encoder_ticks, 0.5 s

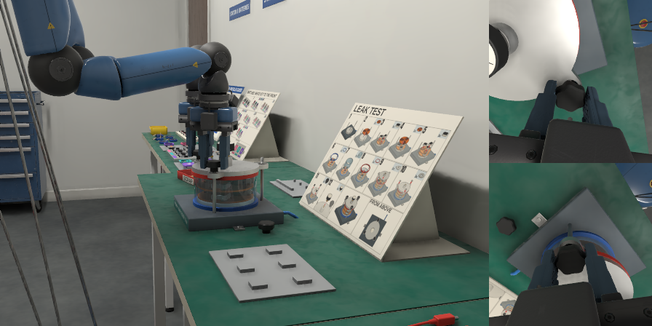R joints -10 2 99 0 -101 134, 444 -149 144, 0 0 -100, -83 55 0, 35. L joints -29 11 88 0 -99 -95, 452 10 145, 0 0 -100, -83 56 0, 34. Torso joints 842. Base. Camera 145 -1206 342, 32 93 -18, 94 -33 1
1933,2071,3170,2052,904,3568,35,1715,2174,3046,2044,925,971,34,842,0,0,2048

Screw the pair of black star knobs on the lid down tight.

1936,2068,3174,2049,906,3966,50,1714,2173,3048,2046,925,575,49,842,0,0,2047
